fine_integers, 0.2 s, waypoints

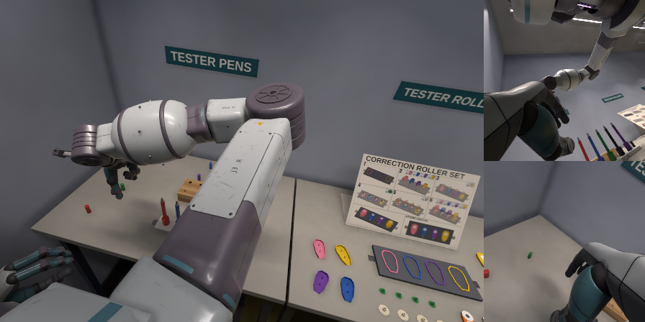R 559 161 1031, -5 -1 -100, 99 11 -5, 48, tips 21 13 153, 22 109 154, 9 54 93. L 293 177 966, 78 -57 -26, -21 15 -96, 30, tips 22 -33 154, 30 -83 155, 6 -84 154. Base. Camera 74 -304 1598, 79 13 -60, 23 -97 8
55887,16080,103100,-20777,-23119,596,4819,2117,1291,15320,2157,10862,15437,875,5438,9327,29317,17723,96615,-9709,19043,-14593,2964,2164,-3318,15367,2965,-8291,15452,603,-8353,15438,0,0,0

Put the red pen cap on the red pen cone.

55272,21626,101598,-20665,-23613,-95,3442,2117,2291,15320,2157,9762,15437,877,5436,9315,29261,17702,96613,-9699,19050,-14598,2981,2178,-3318,15372,2962,-8318,15425,556,-8349,15442,-9,-21,-2
